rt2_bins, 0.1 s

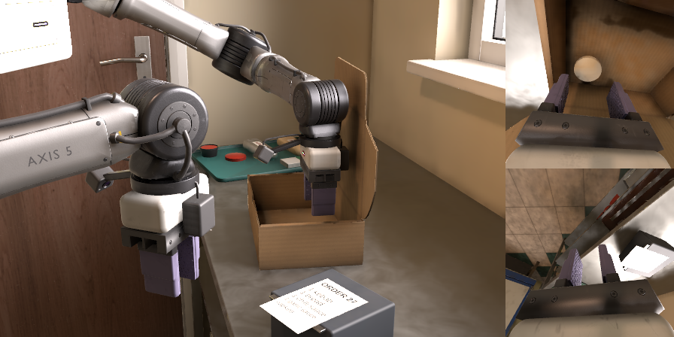R 455 -273 163, 0 0 -100, 12 99 0, 30. L 539 154 96, 0 0 -100, -36 93 0, 64. Base. Camera 704 -791 466, -27 91 -31, 96 28 -2

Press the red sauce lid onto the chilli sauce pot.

0 128 128 128 128 128 128 174 119 140 131 128 128 140 66 128 128 128
